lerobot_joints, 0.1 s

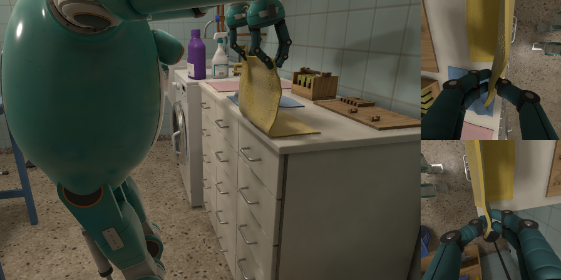R joints 89 51 -57 118 85 -100 84, 414 -97 1057, 24 0 -97, 97 0 24, 0, tips 0 -11 147, 12 6 147, -12 8 148. L joints 88 53 -56 118 86 -100 82, 414 111 1059, 23 0 -97, -97 0 -23, 0, tips 0 7 146, 12 -7 147, -12 -6 147. Torso joints 487. Base. Camera 98 -844 1133, 19 92 -34, 98 -20 -1
{"right_j1.pos": 89.0, "right_j2.pos": 51.2, "right_j3.pos": -57.2, "right_j4.pos": 117.8, "right_j5.pos": 85.2, "right_j6.pos": -99.8, "right_j7.pos": 83.7, "right_grip.pos": 0, "right_thumb_x.pos": 0.0, "right_thumb_y.pos": -10.8, "right_thumb_z.pos": 147.3, "right_index_x.pos": 11.5, "right_index_y.pos": 5.9, "right_index_z.pos": 146.9, "right_middle_x.pos": -11.5, "right_middle_y.pos": 7.5, "right_middle_z.pos": 148.0, "left_j1.pos": 88.3, "left_j2.pos": 53.3, "left_j3.pos": -56.4, "left_j4.pos": 118.0, "left_j5.pos": 86.5, "left_j6.pos": -99.9, "left_j7.pos": 82.4, "left_grip.pos": 0, "left_thumb_x.pos": 0.0, "left_thumb_y.pos": 7.4, "left_thumb_z.pos": 146.2, "left_index_x.pos": 11.5, "left_index_y.pos": -6.9, "left_index_z.pos": 147.2, "left_middle_x.pos": -11.5, "left_middle_y.pos": -6.0, "left_middle_z.pos": 146.9, "t1.pos": 487.0, "forward.pos": 0.0, "left.pos": 0.0, "turn_left.pos": 0.0}

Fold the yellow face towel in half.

{"right_j1.pos": 88.0, "right_j2.pos": 51.8, "right_j3.pos": -57.5, "right_j4.pos": 123.7, "right_j5.pos": 84.1, "right_j6.pos": -99.7, "right_j7.pos": 88.5, "right_grip.pos": 0, "right_thumb_x.pos": 0.0, "right_thumb_y.pos": 7.1, "right_thumb_z.pos": 139.1, "right_index_x.pos": 11.5, "right_index_y.pos": -5.7, "right_index_z.pos": 142.2, "right_middle_x.pos": -11.5, "right_middle_y.pos": -7.0, "right_middle_z.pos": 141.2, "left_j1.pos": 87.2, "left_j2.pos": 54.0, "left_j3.pos": -56.4, "left_j4.pos": 123.9, "left_j5.pos": 85.6, "left_j6.pos": -99.8, "left_j7.pos": 87.1, "left_grip.pos": 0, "left_thumb_x.pos": 0.0, "left_thumb_y.pos": -8.7, "left_thumb_z.pos": 138.3, "left_index_x.pos": 11.5, "left_index_y.pos": 5.6, "left_index_z.pos": 141.9, "left_middle_x.pos": -11.5, "left_middle_y.pos": 5.1, "left_middle_z.pos": 141.7, "t1.pos": 486.5, "forward.pos": -0.1, "left.pos": 0.0, "turn_left.pos": 0.0}
